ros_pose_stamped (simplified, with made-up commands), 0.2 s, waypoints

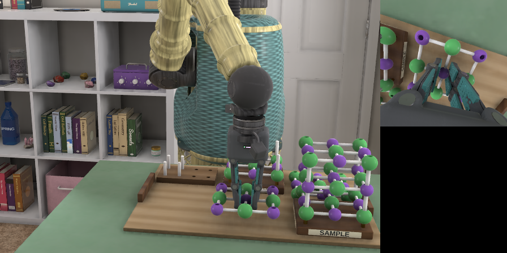R 862 -19 60, 0 0 -100, -12 -99 0, 20. Camera 1872 -120 490, -96 -1 -27, -2 100 1
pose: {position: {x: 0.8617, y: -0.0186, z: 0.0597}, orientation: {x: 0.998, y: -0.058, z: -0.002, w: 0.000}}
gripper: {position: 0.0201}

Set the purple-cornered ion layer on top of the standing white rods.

pose: {position: {x: 0.8488, y: -0.0162, z: 0.1044}, orientation: {x: 0.998, y: -0.057, z: -0.003, w: 0.001}}
gripper: {position: 0.0002}
